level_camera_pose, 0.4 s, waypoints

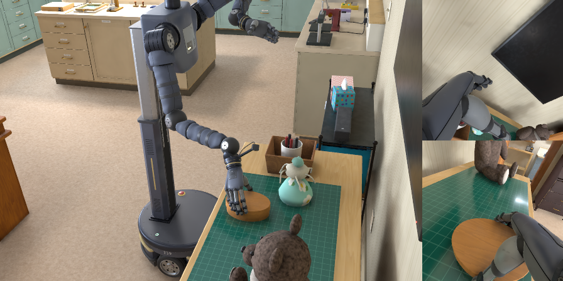R 97 1012 1273, 38 90 -19, -28 -8 -96, 96, tips 18 -18 120, 22 113 121, 4 113 122, -12 110 120, -27 106 101. L 196 521 1771, -1 13 -99, -99 -10 0, 96, tips 15 12 123, 21 -106 124, 4 -106 125, -13 -107 122, -28 -104 102. Camera 1909, -2 50 86, 100 4 0
R524753568538590481472492404096t500500500i500500500m500500500r500500500l500500500 L549630693499513401401490500096t500500500i500500500m500500500r500500500l500500500

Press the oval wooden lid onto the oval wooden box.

R524757568538591482472493404096t499531505i498476506m500488502r500495502l499497502 L549630692499513401401490500096
